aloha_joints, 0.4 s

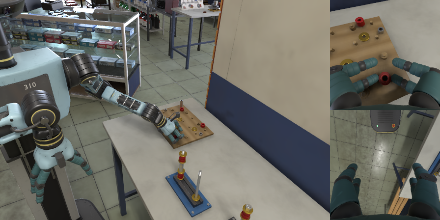R joints 100 19 -83 99 101 -99 -9, 412 -8 292, 0 0 -100, 0 100 0, 112, tips 19 -66 131, 19 66 131, -19 66 131, -19 -66 131. L joints -44 22 35 118 3 -53 142, 286 591 25, 40 60 -70, 83 -55 0, 25, tips 19 20 110, 19 -21 109, -19 -20 109, -19 20 109. Torso joints 787. Base. Camera 883 -94 802, -60 57 -57, 67 74 3
[-0.774, 0.382, 0.604, 2.058, 0.061, -0.930, 2.483, 0.22, 0.019, 0.020, 0.110, 0.019, -0.021, 0.109, -0.019, -0.020, 0.109, -0.019, 0.020, 0.109, 1.738, 0.339, -1.451, 1.721, 1.755, -1.719, -0.165, 1.00, 0.019, -0.066, 0.131, 0.019, 0.066, 0.131, -0.019, 0.066, 0.131, -0.019, -0.066, 0.131, 0.787, 0.000, 0.000, 0.000]

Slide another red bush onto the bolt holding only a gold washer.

[-0.774, 0.382, 0.604, 2.058, 0.061, -0.930, 2.483, 0.05, 0.019, 0.011, 0.104, 0.019, -0.008, 0.102, -0.019, -0.007, 0.102, -0.019, 0.007, 0.102, 1.738, 0.339, -1.451, 1.722, 1.756, -1.719, -0.165, 1.00, 0.019, -0.066, 0.131, 0.019, 0.066, 0.131, -0.019, 0.066, 0.131, -0.019, -0.066, 0.131, 0.787, 0.000, 0.000, 0.000]
